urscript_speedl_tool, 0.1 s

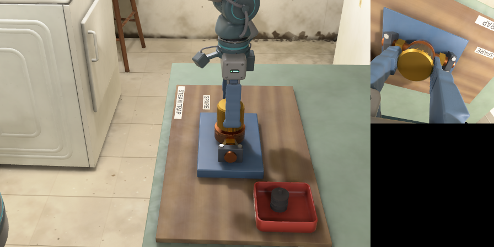R 90 591 912, -1 100 0, 1 0 100, 61. Base. Camera 691, -1 57 82, 100 2 0

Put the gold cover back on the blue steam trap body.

speedl(in_tool([-0.063, 0.003, 0.000, -0.01, 0.01, 2.08]), a=5)
rq_move(110)
set_base([0.000, 0.000, 0.00])
